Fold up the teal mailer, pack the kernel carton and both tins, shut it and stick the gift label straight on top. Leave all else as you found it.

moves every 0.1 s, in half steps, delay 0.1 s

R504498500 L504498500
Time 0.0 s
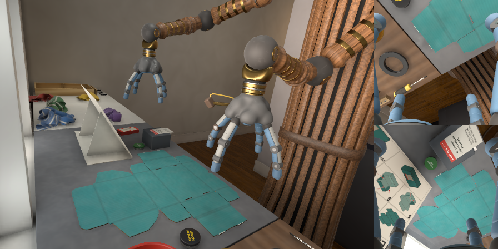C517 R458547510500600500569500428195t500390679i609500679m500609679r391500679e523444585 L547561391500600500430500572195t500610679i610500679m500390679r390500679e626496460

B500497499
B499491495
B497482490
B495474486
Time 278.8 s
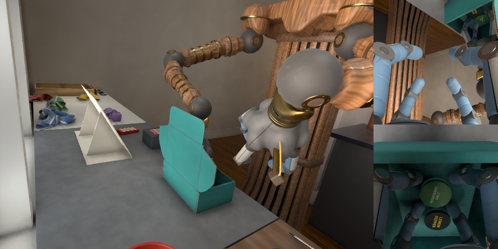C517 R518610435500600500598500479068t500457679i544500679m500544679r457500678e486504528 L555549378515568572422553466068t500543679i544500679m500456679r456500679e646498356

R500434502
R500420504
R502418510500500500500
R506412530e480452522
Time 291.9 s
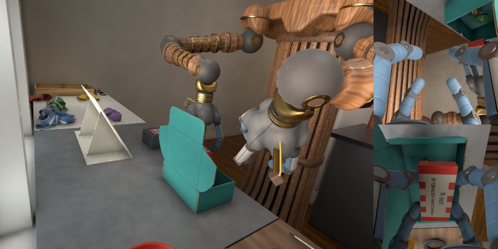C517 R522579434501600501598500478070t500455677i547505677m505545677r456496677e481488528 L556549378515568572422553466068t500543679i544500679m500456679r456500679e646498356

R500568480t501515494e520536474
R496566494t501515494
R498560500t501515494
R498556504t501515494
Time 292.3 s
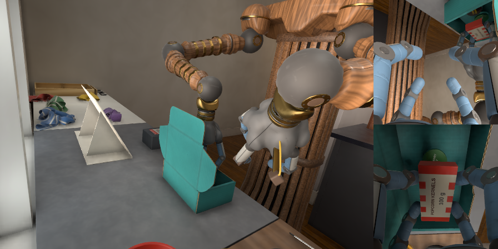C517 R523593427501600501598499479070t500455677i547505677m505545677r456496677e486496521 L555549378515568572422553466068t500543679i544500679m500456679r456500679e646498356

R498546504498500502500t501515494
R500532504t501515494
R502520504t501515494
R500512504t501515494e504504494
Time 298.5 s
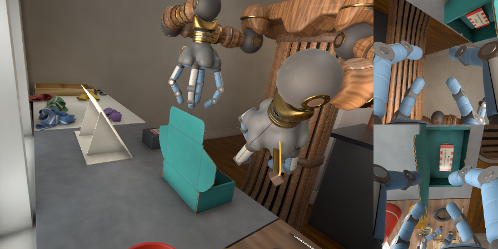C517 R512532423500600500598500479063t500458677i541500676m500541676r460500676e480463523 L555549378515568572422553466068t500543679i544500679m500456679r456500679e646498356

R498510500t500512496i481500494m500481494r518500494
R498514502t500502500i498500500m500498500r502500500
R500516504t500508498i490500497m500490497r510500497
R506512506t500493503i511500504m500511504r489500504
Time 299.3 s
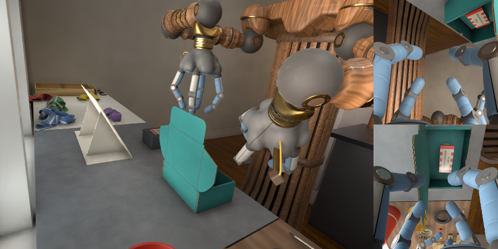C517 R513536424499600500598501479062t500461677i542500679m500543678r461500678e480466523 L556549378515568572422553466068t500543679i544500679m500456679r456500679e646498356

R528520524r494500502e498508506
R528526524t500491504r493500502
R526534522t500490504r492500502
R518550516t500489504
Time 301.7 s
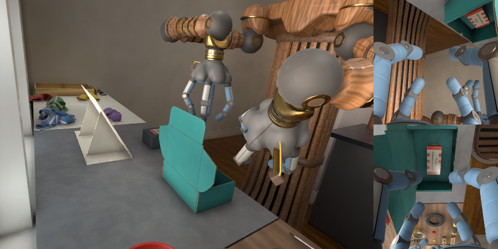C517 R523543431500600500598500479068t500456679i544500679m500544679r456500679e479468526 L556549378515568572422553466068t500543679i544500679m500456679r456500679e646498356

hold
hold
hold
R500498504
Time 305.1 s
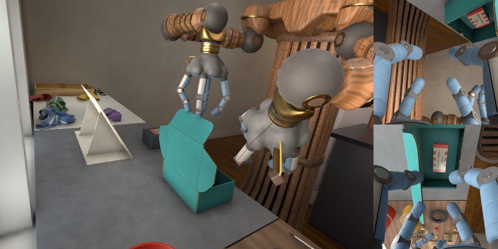C517 R519539428500600498598500480068t500456679i544500679m500544679r457500679e479468526 L556549378515568572422553466068t500543679i544500679m500456679r456500679e646498356

R504512508
Rr493498502
hold
Rr494499501
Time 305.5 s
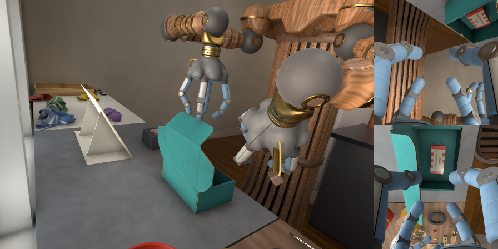C517 R520541429500600499598500480068t500456679i544500679m500544679r455499680e479468526 L555549378515568572422553466068t500543679i544500679m500456679r456500679e646499356

R502508504r495499501
R504526504502502500500
R506544506r496499501
R504556506
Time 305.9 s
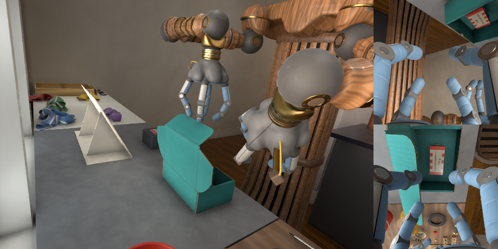C517 R520544429500600499598500479068t500456679i544500679m500544679r455499680e480470526 L556549378515568572422553466068t500543679i544500679m500456679r456500679e646499356

R502562504e504530494
R502564504r496500500
R502560504
R502556504r497500500
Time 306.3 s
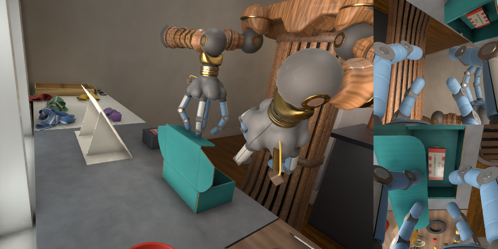C517 R521557429500600500598500479068t500456679i544500679m500544679r455499679e480476525 L555549378515568572422553466068t500543679i544500679m500456679r456500679e646499356

R500550504
R500542504
R500532502r499500501
Rr499499501
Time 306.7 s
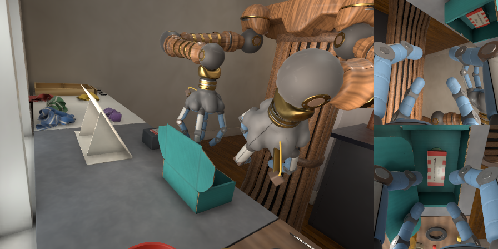C517 R521567430500600500598500479068t500456679i544500679m500544679r454500679e481483525 L555549378515568572422553466068t500543679i544500679m500456679r456500679e646499356

R502496504e500494498
R506464508r499499501e498476496
R510436510e496466498
R514418512e496464500
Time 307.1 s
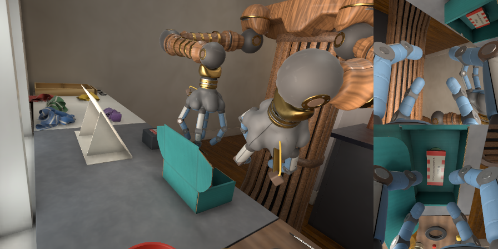C517 R522563430500600500598500479068t500456679i544500679m500544679r455501679e481481525 L555549378515568572422553466068t500543679i544500679m500456679r456500679e646499356

R514412510r500498500e496458500
R508412506e498454496
R502418504e500456494
R504428506r501501499
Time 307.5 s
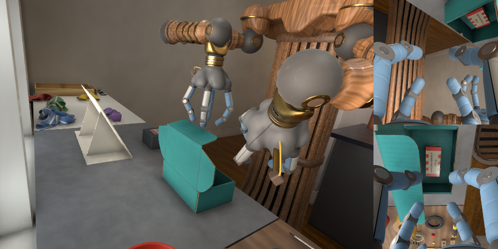C517 R524547431500600500598500479068t500456679i544500679m500544679r455499679e479472526 L556549378515568572422553466068t500543679i544500679m500456679r456500679e646499356

R508446508
R506470508
hold
hold
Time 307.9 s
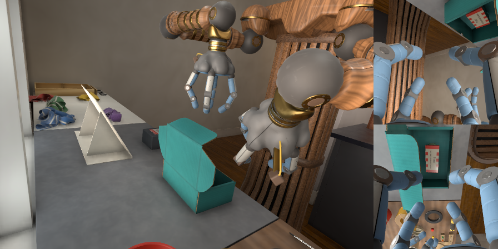C517 R525536432500600500598500479068t500456679i544500679m500544679r456500679e479466526 L556549378515568572422553466068t500543679i544500679m500456679r456500679e646499356

hold
hold
hold
R502500502
hold
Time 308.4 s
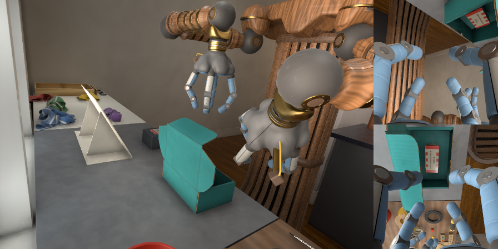C517 R525536432500600500598500479068t500456679i544500679m500544679r456500679e479466526 L555549378515568572422553466068t500543679i544500679m500456679r456500679e646499356

hold
R474498508492486488500t500498500i502500500m500502500r499500500 L476490508t500501500i501500500r499500500
R448496512484472476500t500493500i507500500m500507500r493500500 L450482512498502500500t500507500i506500500m500494500r494500500e440482502
R434496518480468470500 L434478518496502500500i507500500m500493500r493500500e430478504
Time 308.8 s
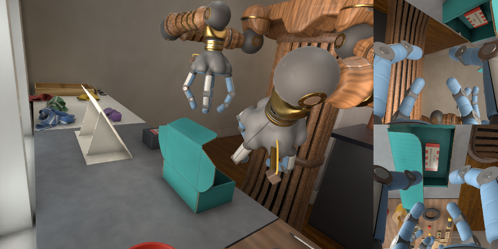C517 R522536432506600497599494486070t500455679i545500679m500545679r456500679e478468529 L552548378515568572422553466068t500544679i544500679m500456679r456500679e644499356

R434496518478466468500 L436478518496502502500t500506500e434482506
R438498514478466470500 L442478514e434480506
R442496510480468470500 L444478512498502502500
R444496510480468470500 L444480512
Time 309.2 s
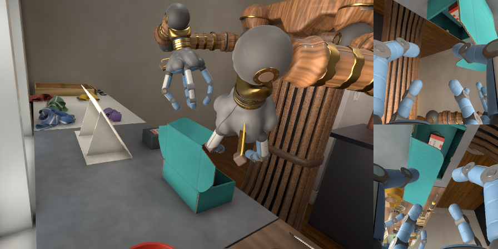C517 R509535434528595487596474511081t500449679i550500679m500550679r449500679e475480546 L540544381516569571421552467082t500551679i550500679m500449679r450500679e631494357

R442498510480468470500 L442482512496500502500
R440500512480468472500 L440484516496500502500
R438502510480468472500e510532478 L440492520
R438516504482468472500e514528458 L446510524498500500500
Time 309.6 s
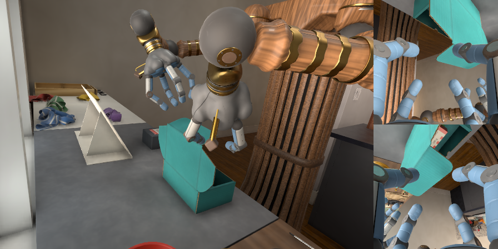C517 R496534436555582483579456541082t500449679i551500679m500551679r449500679e477492550 L525540384516571569420551467082t500551679i551500679m500449679r449500679e618491360

R444536496484472476500e516526438 L450524524
R462564486490482486500e518526434 L456536524
R478576478e518520444 L464536524
R494552486 L480522516498500502500
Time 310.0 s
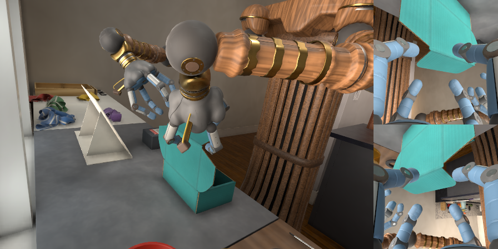C517 R485544435570570486563449559082t500449679i551500679m500551679r449500679e480498541 L514546389516571569421551467082t500551679i551500679m500449679r449500679e606491365

R502516496 L496506508
hold
R504498502500500502500
hold
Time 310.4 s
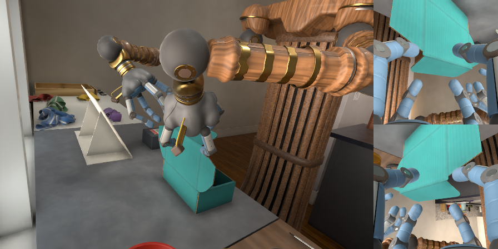C517 R485549433569571486564450559082t500449679i551500679m500551679r449500679e481499538 L512548390516571568420550466082t500551679i551500679m500449679r449500679e604492366

hold
hold
R502498504
L502496504
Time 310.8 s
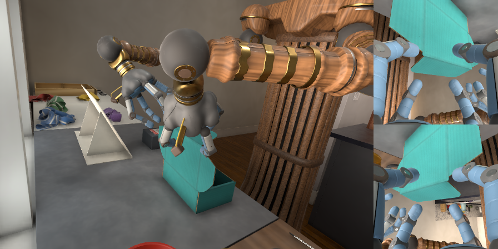C517 R484549433569571486564450559082t500449679i551500679m500551679r449500679e481499538 L512549390516571568420550466082t500551679i551500679m500449679r449500679e604493366

L502496506
R502498502
hold
L502498502
hold
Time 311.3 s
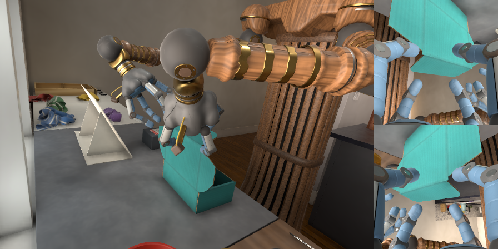C517 R484549433569571486564450559082t500449679i551500679m500551679r449500679e481499538 L512548390516571568420550466082t500551679i551500679m500449679r449500679e604492366

R502512504500504504500 L502512504496498500500
R504538506502508510500 L500538506490494502500e500510502
R504552506502510510500 L500550508490494502500e502514504
R502542504 L500542504494496502500e494516508
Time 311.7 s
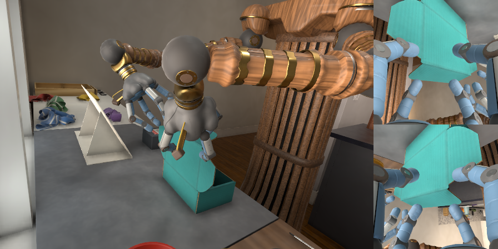C517 R485555433565574485568452556082t500449679i551500679m500551679r449500679e481501540 L512554391514574565421548462082t500551679i551500679m500449679r449500679e605494366

R502526504502510508500 L500528504490490502500e508510500
R504514502506522520500 L502514504480476504500e538500482
R508504506508538524500 L510502504476462504500e566496470
R512498514504552516500 L520496504484448502500m500502500e586506469
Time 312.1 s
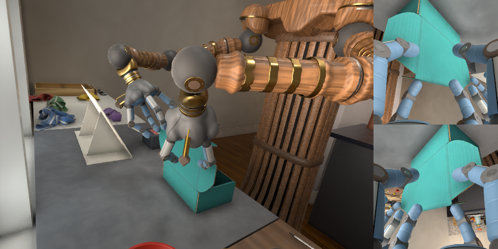C517 R484560434558579481576456548084t500449679i551500679m502553679r449500679e481503545 L511560391507580560424544451084t500551679i551500679m500447679r449500679e610495364

R514498522500556508500m499497500 L526496504492444502500e590516475
R512498522500552504500 L526498504498450502500e582514481
R512500520500548502500m499496500 L522500504500454502500
R510502518498546500500 L518500502500452502500m500502499
